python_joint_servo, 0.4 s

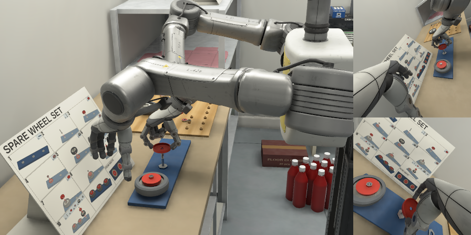R joints 102 23 -89 107 -116 81 -70, 491 96 86, -3 1 -100, 100 0 -3, 33, tips 14 16 126, 17 84 126, 7 47 72, -11 45 65. L joints 57 112 -51 121 124 -51 -23, 501 444 231, 0 0 -100, -71 70 0, 104, tips 9 10 133, 25 -112 135, 6 -113 135, -11 -113 131. Torso joints 654. Base. Camera 186 1227 708, 20 -89 -41, -98 -20 -4
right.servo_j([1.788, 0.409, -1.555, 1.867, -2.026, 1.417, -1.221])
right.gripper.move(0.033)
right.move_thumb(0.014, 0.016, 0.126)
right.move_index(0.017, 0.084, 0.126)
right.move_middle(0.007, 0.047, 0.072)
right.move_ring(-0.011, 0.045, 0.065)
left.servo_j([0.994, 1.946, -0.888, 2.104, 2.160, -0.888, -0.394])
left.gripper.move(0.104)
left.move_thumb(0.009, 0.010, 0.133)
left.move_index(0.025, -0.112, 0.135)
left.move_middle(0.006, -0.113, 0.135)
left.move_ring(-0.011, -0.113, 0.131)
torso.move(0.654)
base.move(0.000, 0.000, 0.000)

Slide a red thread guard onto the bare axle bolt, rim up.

right.servo_j([1.773, 0.406, -1.562, 1.869, -2.046, 1.406, -1.208])
right.gripper.move(0.018)
right.move_thumb(0.014, 0.020, 0.126)
right.move_index(0.016, 0.081, 0.126)
right.move_middle(0.007, 0.047, 0.073)
